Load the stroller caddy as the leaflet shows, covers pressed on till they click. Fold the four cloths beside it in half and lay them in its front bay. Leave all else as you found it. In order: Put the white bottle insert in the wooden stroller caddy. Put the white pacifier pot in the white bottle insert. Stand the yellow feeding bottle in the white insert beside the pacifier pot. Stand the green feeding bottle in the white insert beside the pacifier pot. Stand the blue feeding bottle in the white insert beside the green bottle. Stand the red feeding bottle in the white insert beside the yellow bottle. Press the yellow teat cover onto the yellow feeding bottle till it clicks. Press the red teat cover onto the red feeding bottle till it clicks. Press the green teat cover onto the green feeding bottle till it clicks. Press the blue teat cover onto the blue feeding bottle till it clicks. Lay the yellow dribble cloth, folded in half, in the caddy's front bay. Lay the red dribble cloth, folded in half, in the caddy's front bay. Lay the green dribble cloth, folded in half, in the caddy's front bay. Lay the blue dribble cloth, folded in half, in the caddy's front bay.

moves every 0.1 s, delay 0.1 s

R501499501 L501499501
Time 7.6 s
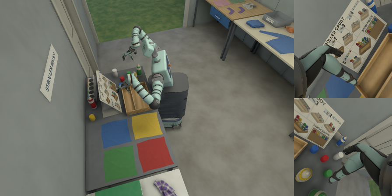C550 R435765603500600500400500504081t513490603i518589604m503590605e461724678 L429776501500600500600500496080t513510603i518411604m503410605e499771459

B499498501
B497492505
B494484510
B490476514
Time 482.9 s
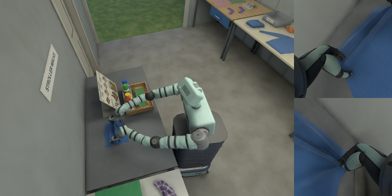C550 R401828452499600500400499497000t507537601i515541605m503549604e490779488 L412835409499600500598501520045t513489604i517431605m504431605e501779378

Lm500501501
hold
Lt500501500
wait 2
Lt500495500i500505500m500505500
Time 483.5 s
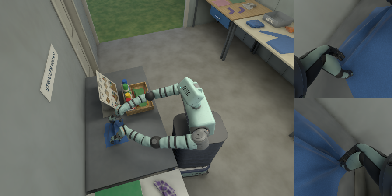C550 R401828452499600500400499497000t507537601i515541605m503549604e490779488 L411835409499600500598501520046t513490604i517431605m503431605e500779378

hold
Li500505500
L503501499t500495500i500503500m500501500
hold
Lt500499500i500499500
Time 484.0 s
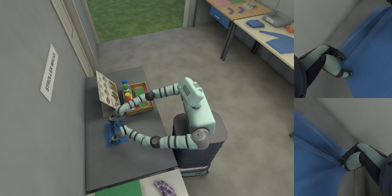C550 R401828452499600500400499497000t507537601i515541605m503549604e490779488 L411835409499600500598501520041t512488605i517437605m503432605e500779378

L503500499t501492499i500504499m500503499
Lt501484498i500509499m500506499
L503501499t502478496i500513498m500508499
Lt502479495i500511498m500507499
Lt501486496i500508498m500507499
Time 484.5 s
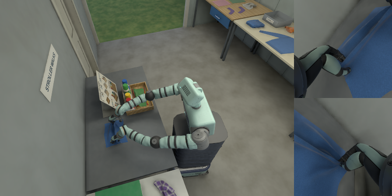C550 R401828452499600500400499497000t507537601i515541605m503549604e490779488 L411835409499600500598501520015t514471602i517449603m503438604e501779378

Lt500497500i500502500m500506500
Lt499504502i500499501
L504500499t499507503i500497502m500503501
L504501499m500504500
Lt500505501m500503500
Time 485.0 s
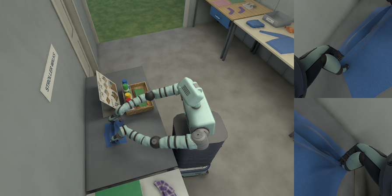C550 R401828452499600500400499497000t507537601i515541605m503549604e490779488 L411835409499600500598501520013t513471603i517449604m503440605e501779378

Lt500503501
Lt500503501i500499501
Lt500503501i500498501
Lt500499500i500501500m500504500
L504501499t501491497i500505498m500506499
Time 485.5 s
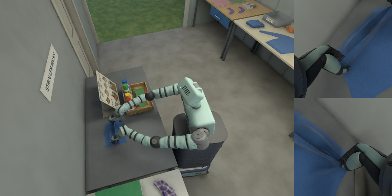C550 R401828452499600500400499497000t507537601i515541605m503549604e490779488 L411835409499600500598501520015t513473603i517449605m503442605e501779378

Lt501484494i500510496m500508498
Li500511496
Lt501491497
hold
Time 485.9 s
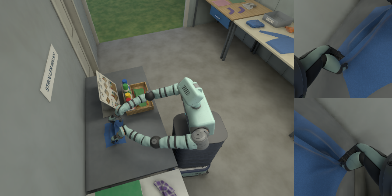C550 R401828452499600500400499497000t507537601i515541605m503549604e490779488 L411835409499600500598501520001t513465601i518454603m503448603e501779378

Lt501492498i499508498m500504500
Lt501491497
Li499510497m500504500
L503501499t502489496i499511496m501504499
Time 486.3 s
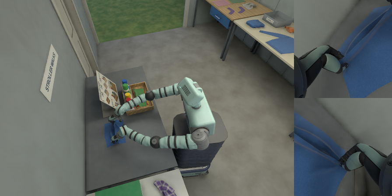C550 R401828452499600500400499497000t507537601i515541605m503549604e490779488 L411835409499600500598501520000t513464601i517453604m503450604e501779378

hold
Lm500504499
L504502499t502488495i500511495
Lm500503499
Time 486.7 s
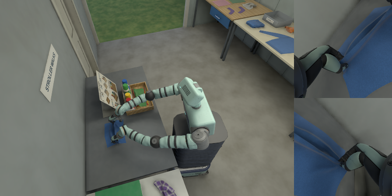C550 R401828452499600500400499497000t507537601i515541605m503549604e490779488 L411835409499600500598501520000t513465602i517453604m503453603e501779378

Li500512495
hold
R502497500 L503500499m500503499
R502495500 L503494499
R502493500 L504488498500499499500t502487495
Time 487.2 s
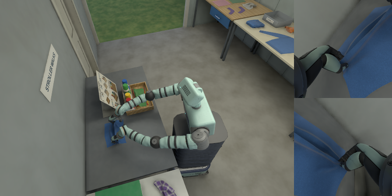C550 R401828452499600500400499497000t507537601i515541605m503549604e490778488 L411835409499600500598501520000t513465602i518454604m504453603e500779377

R502492500499499500500 L504484498
R503490499 L504482498
R505486499500499500500 L506480497i499513495m500502499
R506483498500498500500 L507479496
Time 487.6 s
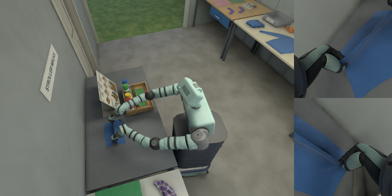C550 R401825452499600500400499496000t507537601i515541605m503549604e490777490 L412828408500600500598500521000t513464602i518453605m503454603e500778373

R506482498500498500500 L507479495i498513495
R506482497500498500500 L506479496t501487495m500503499
R506482498500497500500 L506480496
R507481498 L508479496i498513494
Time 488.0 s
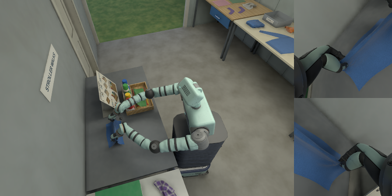C550 R403818451499600500400499492000t507537601i515541605m503549604e490776493 L414819406499600500598501521000t512463602i518454605m503454603e499776367

R510480498500498499500 L511478496t502487494i498514494
R513479498500497499500 L514478496m501504499
R515478497500497500500 L515478496e500493487
R515478498500497500500 L515478496
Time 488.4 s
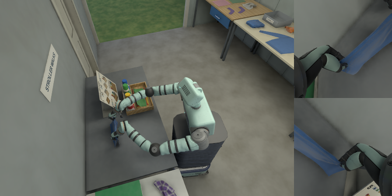C550 R407809449499600499401499488000t507537601i515541605m503549604e490774498 L419810405499600500598501521000t512463602i515453605m503454604e499774360

R515478498500497500500 L514478496t503486494i502515494
R514479498501497500500 L514479496
R514479497500497499500e499490505 L514478496
R512481498500498499500 L513481496i501516494
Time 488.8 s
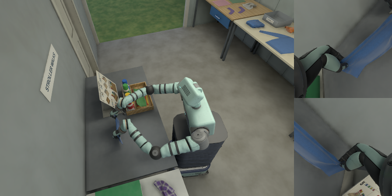C550 R413800448499600500401499484000t507537601i515541605m503549604e490771502 L424801403499600500598501521000t513464602i515453606m504455604e500771354

R508489499 L508488498
hold
Lt503485493m500504498
hold
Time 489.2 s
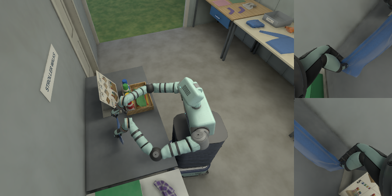C550 R415796447499600500402499483000t507537601i515541605m503549604e490770503 L427797402499600500598501521000t512464603i514453606m504455604e500771353

hold
hold
hold
hold
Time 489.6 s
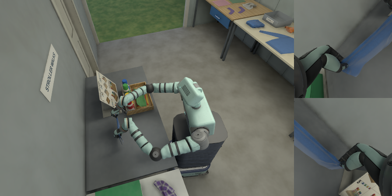C550 R415796447500600500402500483000t507537601i515541605m503549604e490770503 L427797402500600500598500521000t512464603i514453606m503455604e500770353

hold
hold
hold
hold
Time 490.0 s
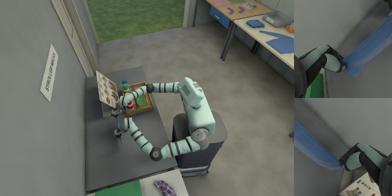C550 R415796447500600500402500483000t507537601i515541605m503549604e490770503 L427797402500600500598500521000t512464603i514453606m503455604e500770353

hold
hold
hold
hold
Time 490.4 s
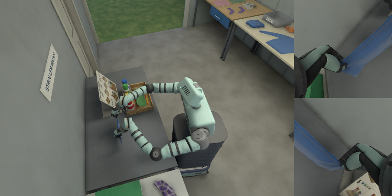C550 R415796447500600500402500483000t507537601i515541605m503549604e490770503 L427797402500600500598500521000t512464603i514453606m503455604e500770353

hold
hold
R514494500 L512494498500501500500
R526489499 L522489497500502500500
R530488498 L526487496
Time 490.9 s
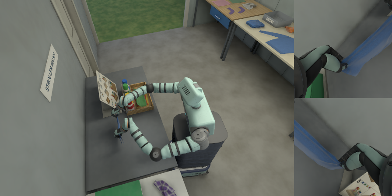C550 R419795447499600500402499483000t507537601i515541605m503549604e491770506 L430796402499600500598501520000t512464603i514453606m503455604e501771350

R531489498 L526488496499501499500
R530489498 L525488497499502499500
R529489498500501499500 L524488497500502499500
R530489498 L524488497500502499500
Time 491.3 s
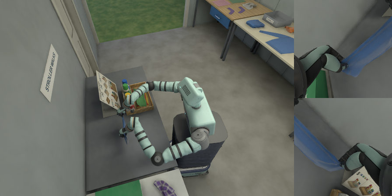C550 R432790446499600500401499483000t507537601i515541605m503549604e493768512 L441791400499600499598501517000t512464603i514453606m503455604e503769343

R530489498 L525488497500502499500
R529491499501501499500 L525490498500502499500
R527493500501502499500 L524493499500502499500
R527495500500502499500 L523495499500502499500
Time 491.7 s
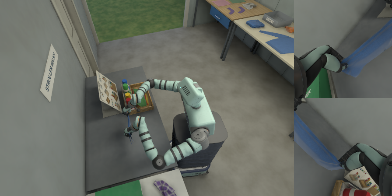C550 R443787445499600500401499484000t507537601i515541605m503549604e493766515 L450787399499600500599501515000t512464603i514453606m503455604e504767338

R527496500500502499500 L523495499
R526495500500502499500 L523495499500502499500
R526495500500502500500 L524495499
R527495499500502500500 L524495499500502499500
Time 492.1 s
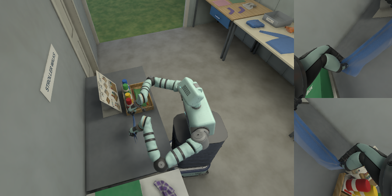C550 R456785444499600500401499488000t507537601i515541605m503549604e495761518 L461785398500600500599501511000t512464603i514453606m503455604e507763332

R527495500500502499500 L523495500500502499500
R527495500500502499500 L523495500500502499500e504495493
R525495500501502499500 L522496499500502499500e504496494
R516496499 L514497499
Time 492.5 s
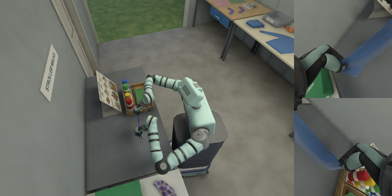C550 R467783444498600500400498491000t507537601i515541605m503549604e495754520 L471784398499600499600501508000t512464603i514453606m503455604e509759329

hold
R501499500
L501499501500500500500
hold
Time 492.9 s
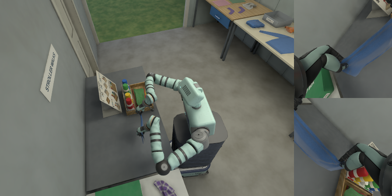C550 R469783444499600500400499491000t507537601i515541605m503549604e495753519 L473783398500600499600500508000t512464603i514453606m503455604e509759328

hold
hold
hold
hold
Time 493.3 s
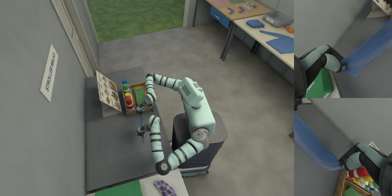C550 R469783444499600500400499491000t507537601i515541605m503549604e495753519 L473783398500600499600500508000t512464603i514453606m503455604e509759328

hold
hold
hold
hold
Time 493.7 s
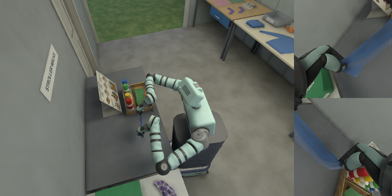C550 R469783444500600500400500491000t507537601i515541605m503549604e495753519 L473783398500600499600500508000t512464603i514453606m503455604e509759328

hold
hold
hold
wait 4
B500497500
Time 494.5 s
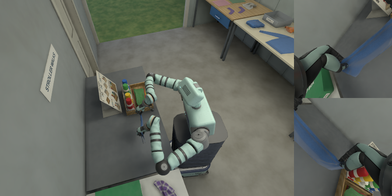C550 R469783444499600500400500491000t507537601i515541605m503549604e495753519 L473783398500600499600500508000t512464603i514453606m503455604e509759328

B499491502
B497484503
B496476504
B495468506
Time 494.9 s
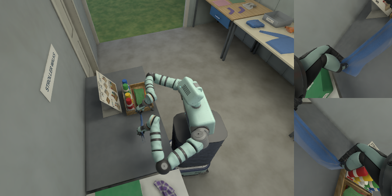C550 R470783447500600501400500491000t507537601i515541605m503549604e495753526 L474784401500600500600500509000t512464603i514453606m503455604e511758335

B493461507
B492455508
L501498501 B492449509
B492445510
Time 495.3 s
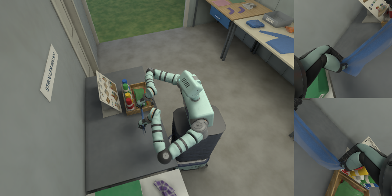C550 R471783464499600500401499488000t507537601i515541605m503549604e494753543 L476783418500600500599500511000t512464603i514453606m503455604e515758353

B491441510
B490437511
B490434512
B490432512
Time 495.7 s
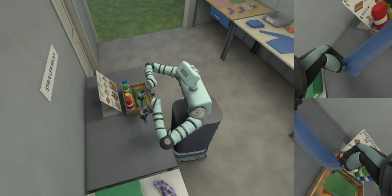C550 R471783487500600500401500485000t507537601i515541605m503549604e492753568 L478783441500600500599500514000t512464603i514453606m503455604e519759378

B489431512
B489432512
B490434511
B490436511
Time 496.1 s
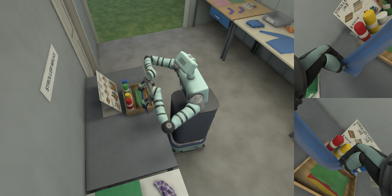C550 R472783511499600500402499482000t507537601i515541605m503549604e490753588 L480783465500600499598500518000t512464603i514454606m503455604e522759400

B490438511
B491442510
B492447509
B493452508
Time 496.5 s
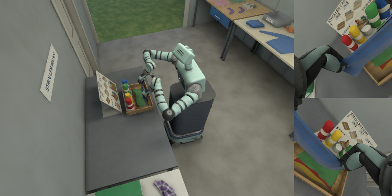C550 R471783535499600500402499478000t507537601i515541605m503549604e486753613 L480783490500600499598500521000t512464603i514454606m503455604e525759425

B493459508
B494465506
B496472505
B497479504
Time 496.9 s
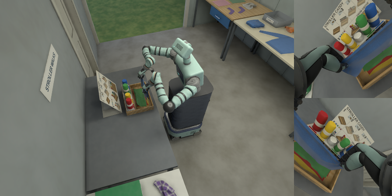C550 R470783551499600501403499476000t507537601i515541605m503549604e483754632 L481783506500600500597500523000t512464603i514454606m503455604e527759446

B498487502
hold
hold
hold
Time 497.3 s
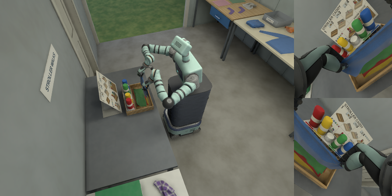C550 R469783556499600500403499475000t507537601i515541605m503549604e482754635 L480783512500600499597500524000t512464603i514454606m503455604e527759449

hold
hold
hold
R501499502
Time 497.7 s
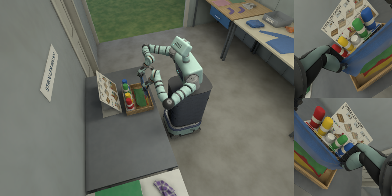C550 R469783556499600500403499475000t507537601i515541605m503549604e482754636 L480783511500600499597500524000t512464603i514454606m503455604e526758449

hold
hold
hold
hold
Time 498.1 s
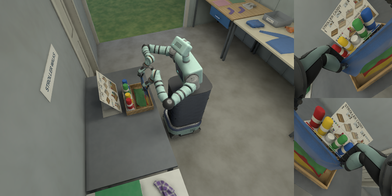C550 R469783556499600500403500475000t507537601i515541605m503549604e482754636 L480783511500600500597500524000t512464603i514454606m503455604e526759449

hold
hold
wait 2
R501500502 L501500502
R502506503 L502506504
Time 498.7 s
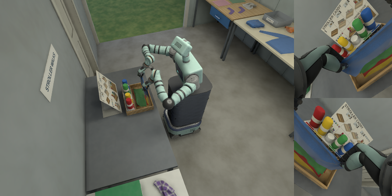C550 R469783556499600500403500475000t507537601i515541605m503549604e482754636 L480783511500600500597500524000t512464603i514454606m503455604e526759449

R503512505 L503513506
R503515505 L503516507
R503515505500500499500 L504516506
R504513504 L504514504
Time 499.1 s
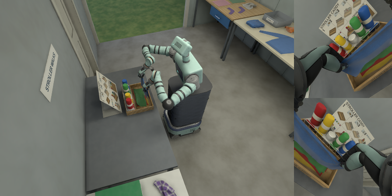C550 R470788557499600500403499475000t507537601i515541605m503549604e483757637 L481789513500600500597500524000t512464603i514454606m503455604e526762450

R505510503 L504512503
R506509503 L504511502
R505509502 L504511502e504515498
R504509502 L504511503
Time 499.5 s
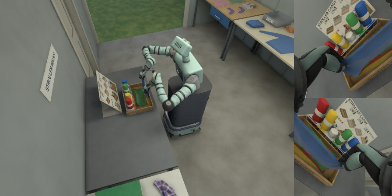C550 R472794558500600500403500475000t507537601i515541605m503549604e483761638 L483796513500600500597500524000t512464603i514454606m503455604e527768450

R504510503 L503511502
R501509502 L501511501
R499508501 L500511501
R497509500 L499511501
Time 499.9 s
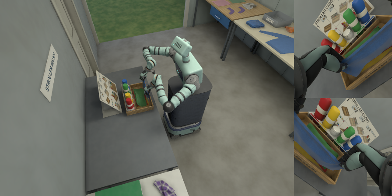C550 R473798558500600500403500475000t507537601i515541605m503549604e484764638 L483801514500600500597500524000t512464603i514454606m503455604e527772450

R497508500 L499510501
R499504501 L500506501
hold
hold
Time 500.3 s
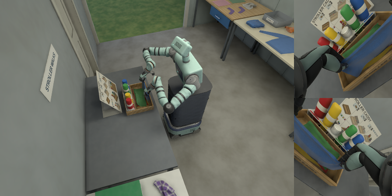C550 R472801558501600500403501476000t507537601i515541605m503549604e484766638 L483805514500600500597500524000t512464603i514454606m503455604e528775450

hold
hold
L500499501
R499500502e500505497 L499499502
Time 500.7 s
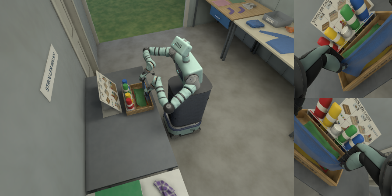C550 R472801558500600500403501476000t507537601i515541605m503549604e484766638 L483805514500600500597500524000t512464603i514454606m503455604e528775450

L498499503
hold
R500500502
hold
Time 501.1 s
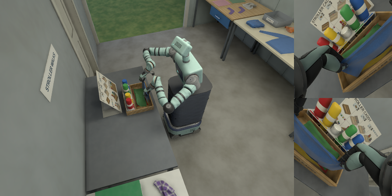C550 R471802558500600500403500475000t507537601i515541605m503549604e484767638 L482805514500600500597500524000t512464603i514454606m503455604e528775451

hold
hold
R494504499 L496505499500499500500
R487509496499500501500 L491510497
R484511495 L489512497
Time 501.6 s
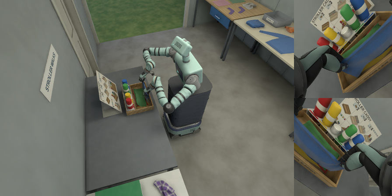C550 R470803558501600500403501476000t507537601i515541605m503549604e484768638 L481806514500600500597500524000t512464603i514454606m503455604e528776451

R485511495 L489512497
R486511497 L489510497
R487510498 L489508498
R488510498 L490508498
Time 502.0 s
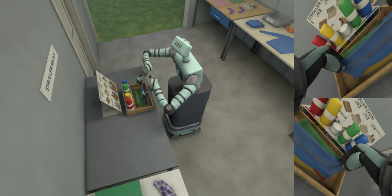C550 R463808555500600500403500475000t507537601i515541605m503549604e485774637 L475812512500600500597500525000t512464603i514454606m503455604e529781452

R488510498 L490508498
R488510498 L490507498
R488510497 L489507498
R488510497 L490507498
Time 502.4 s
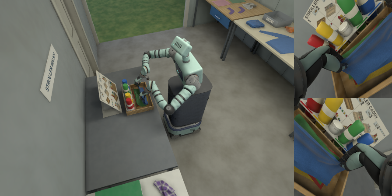C550 R456814554500600500403500475000t507537601i515541605m503549604e485778635 L470816510500600500597500525000t512464603i514454606m503455604e529784453

R488510498 L490507498
R489510498 L490506498
R489510499 L490506499
R489510499 L490506498
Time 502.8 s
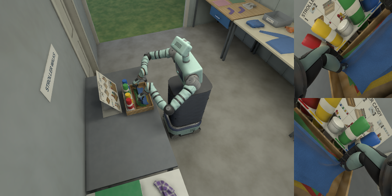C550 R451819552500600500403500475000t507537601i515541605m503549604e485781633 L465820509500600500597500525000t512464603i514454606m503455604e529786455

R490509498 L491506498
R495505499 L495503499
R499501501 L499500501
hold
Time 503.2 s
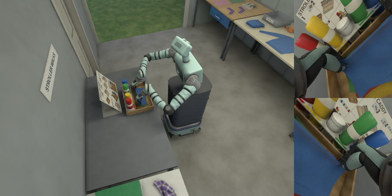C550 R447822551500600500403500475000t507537601i515541605m503549604e486783632 L461822508500600500597500525000t512464603i514454606m503455604e529787455

hold
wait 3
R501499501 L500499501
R500502501500501500500 L499502501
R500504501 L497504501501500501500
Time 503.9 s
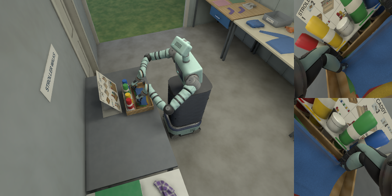C550 R447822551500600500403499476000t507537601i515541605m503549604e486783632 L461822508500600500597500525000t512464603i514454606m503455604e529787456

hold
R501500501 L500500501
hold
hold
